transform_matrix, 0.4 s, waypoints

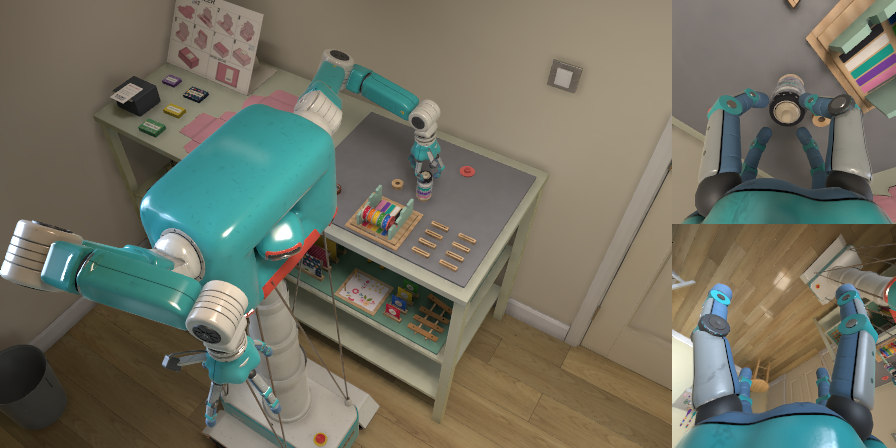R 316 -385 509, 0 0 -100, 0 100 0, 126, tips 0 -73 123, 72 0 123, 0 72 123, -72 0 123. L 173 583 122, 9 5 -99, -1 -100 -5, 47, tips 0 30 123, 31 0 123, 0 -30 123, -30 0 123. Base. Camera 733 -674 1443, -38 53 -75, 83 55 -3
right matrix: -1.000 0.000 -0.001 0.316 0.000 1.000 0.000 -0.385 0.001 0.000 -1.000 0.509; gripper: 0.126; thumb: 0.000 -0.073 0.123; index: 0.072 0.000 0.123; middle: 0.000 0.072 0.123; ring: -0.072 0.000 0.123
left matrix: 0.996 -0.012 0.090 0.173 -0.017 -0.999 0.045 0.583 0.089 -0.046 -0.995 0.122; gripper: 0.047; thumb: 0.000 0.030 0.123; index: 0.031 0.000 0.123; middle: 0.000 -0.030 0.123; ring: -0.030 0.000 0.123
base: 0.000 0.000 0.000

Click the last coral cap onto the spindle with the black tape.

right matrix: -1.000 0.000 0.000 0.316 0.000 1.000 0.000 -0.385 0.000 0.000 -1.000 0.509
left matrix: 0.989 0.142 0.042 0.200 0.143 -0.989 -0.028 0.641 0.038 0.034 -0.999 0.130; gripper: 0.024; thumb: 0.000 0.019 0.119; index: 0.013 0.000 0.117; middle: 0.000 -0.013 0.117; ring: -0.013 0.000 0.117
